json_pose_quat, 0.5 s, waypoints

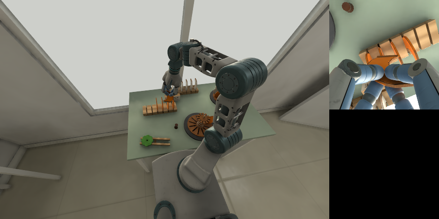R 506 25 228, 5 10 -99, 94 34 8, 9, tips 0 -14 157, 15 0 157, 0 15 157, -15 0 157. Base. Camera 13 150 724, 59 -11 -80, -18 -98 0
{"arm": {"position": [0.506, 0.025, 0.228], "rotation": [0.006, -0.572, -0.818, -0.054], "gripper": 0.009, "thumb": [0.000, -0.014, 0.157], "index": [0.015, 0.000, 0.157], "middle": [0.000, 0.015, 0.157], "ring": [-0.015, 0.000, 0.157]}, "base": [0.000, 0.000, 0.000]}

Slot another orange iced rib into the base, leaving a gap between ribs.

{"arm": {"position": [0.469, -0.120, 0.228], "rotation": [0.031, -0.144, -0.988, -0.040], "gripper": 0.000, "thumb": [0.000, -0.008, 0.154], "index": [0.009, 0.000, 0.153], "middle": [0.000, 0.007, 0.153], "ring": [-0.009, 0.000, 0.154]}, "base": [0.000, 0.000, 0.001]}
